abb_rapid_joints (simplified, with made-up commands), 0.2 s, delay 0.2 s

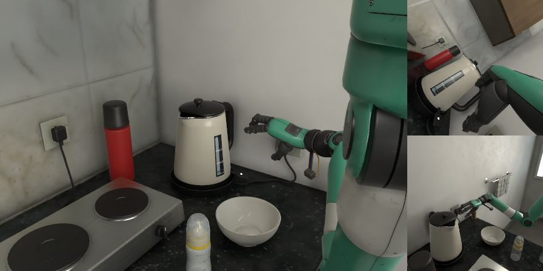R joints 42 17 102 69 -65 -78, 700 -255 188, 79 -1 -62, 54 49 68, 95, tips 22 0 155, 28 121 156, 6 109 155. Camera -142 348 648, 83 -39 -39, -43 -90 -1
MoveAbsJ [41.5,17.1,101.7,69.1,-65.2,-78.3], v10, fine, tool0;
g_MoveTo 94.9;
Set_thumb [22.0,-0.1,154.6];
Set_index [28.1,121.4,156.0];
Set_middle [5.5,109.2,154.5];

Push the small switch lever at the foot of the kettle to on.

MoveAbsJ [41.5,17.1,101.7,69.0,-65.2,-78.3], v10, fine, tool0;
g_MoveTo 119.0;
Set_thumb [21.5,-13.8,152.5];
Set_index [29.4,130.3,154.0];
Set_middle [5.5,130.3,154.8];
